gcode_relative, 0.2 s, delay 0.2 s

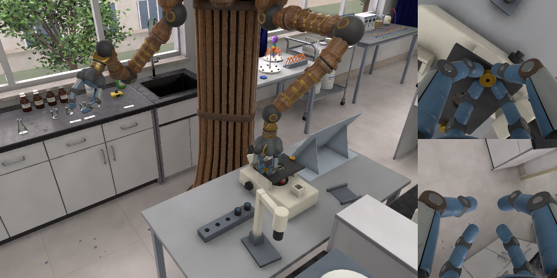R 622 -520 468, 67 -21 -71, -20 -98 10, 50, tips 0 -35 179, 35 0 179, 0 35 179, -35 0 179. L 525 292 185, 0 0 -100, 59 -81 0, 24, tips 0 22 179, 22 0 179, 0 -21 180, -22 0 180. Base. Camera 1736 310 1073, -83 -19 -52, -22 98 -2

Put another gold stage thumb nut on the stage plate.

T1 G91 G1 X-0.1 Y0.5 Z0.3 A0.0 B0.0 C0.0 S50.0
T2 G91 G1 X0.5 Y-0.1 Z0.2 A-0.2 B-0.1 C22.7 S34.2
T2 M100 (thumb) 0.0 1.8 0.6
T2 M100 (index) 1.6 0.0 0.3
T2 M100 (middle) -0.4 -1.9 -0.2
T2 M100 (ring) -2.2 0.0 0.1
